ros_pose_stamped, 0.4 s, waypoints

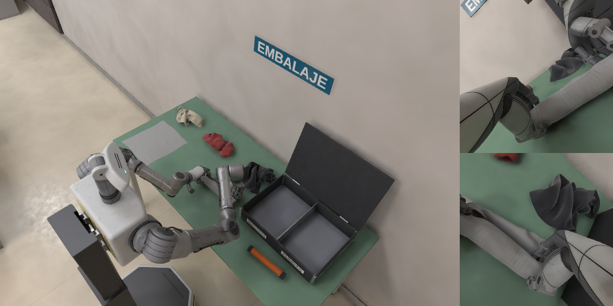R 634 -38 35, -56 -2 -83, 83 2 -56, 32, tips 15 26 134, 25 74 136, 6 76 136, -12 70 132. L 619 154 30, 40 2 -91, -91 -5 -40, 33, tips 14 -24 134, 25 -73 136, 6 -72 136, -11 -65 131. Base. Camera -128 -791 1603, 47 47 -75, 73 -69 2
right_pose: {position: {x: 0.6337, y: -0.0376, z: 0.0352}, orientation: {x: -0.665, y: -0.686, z: 0.213, w: 0.204}}
right_gripper: {position: 0.0322}
right_thumb: {thumb_x: 0.0146, thumb_y: 0.0262, thumb_z: 0.1341}
right_index: {index_x: 0.0247, index_y: 0.0735, index_z: 0.1360}
right_middle: {middle_x: 0.0064, middle_y: 0.0756, middle_z: 0.1357}
right_ring: {ring_x: -0.0117, ring_y: 0.0700, ring_z: 0.1316}
left_pose: {position: {x: 0.6189, y: 0.1535, z: 0.0305}, orientation: {x: -0.709, y: 0.674, z: -0.142, w: 0.150}}
left_gripper: {position: 0.0325}
left_thumb: {thumb_x: 0.0142, thumb_y: -0.0239, thumb_z: 0.1345}
left_index: {index_x: 0.0246, index_y: -0.0730, index_z: 0.1358}
left_middle: {middle_x: 0.0061, middle_y: -0.0724, middle_z: 0.1360}
left_ring: {ring_x: -0.0112, ring_y: -0.0651, ring_z: 0.1312}
base: {forward: 0.0000, left: 0.0000, turn_left: 0.000}

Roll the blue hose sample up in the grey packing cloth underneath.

right_pose: {position: {x: 0.6362, y: -0.0378, z: 0.0375}, orientation: {x: -0.669, y: -0.707, z: 0.166, w: 0.158}}
right_gripper: {position: 0.0424}
right_thumb: {thumb_x: 0.0139, thumb_y: 0.0200, thumb_z: 0.1338}
right_index: {index_x: 0.0246, index_y: 0.0821, index_z: 0.1356}
right_middle: {middle_x: 0.0064, middle_y: 0.0813, middle_z: 0.1352}
right_ring: {ring_x: -0.0117, ring_y: 0.0825, ring_z: 0.1318}
left_pose: {position: {x: 0.6222, y: 0.1541, z: 0.0318}, orientation: {x: -0.718, y: 0.682, z: -0.096, w: 0.103}}
left_gripper: {position: 0.0165}
left_thumb: {thumb_x: 0.0152, thumb_y: -0.0384, thumb_z: 0.1315}
left_index: {index_x: 0.0238, index_y: -0.0652, index_z: 0.1340}
left_middle: {middle_x: 0.0061, middle_y: -0.0660, middle_z: 0.1337}
left_ring: {ring_x: -0.0112, ring_y: -0.0654, ring_z: 0.1312}
base: {forward: -0.0001, left: 0.0000, turn_left: 0.000}
